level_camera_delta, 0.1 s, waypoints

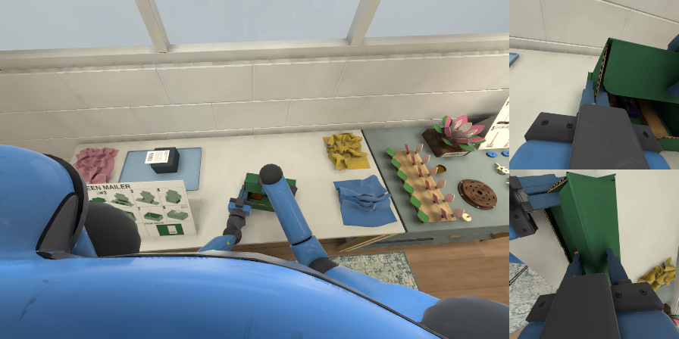R 65 772 362, 6 96 27, 19 -28 94, 45. L -44 831 380, 20 16 97, 98 0 -20, 6. Base. Head 13 60. Camera 930, 0 87 50, 100 0 0

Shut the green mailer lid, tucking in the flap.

R500501502500498501498 L500500500500500500519 B500500500 E499500
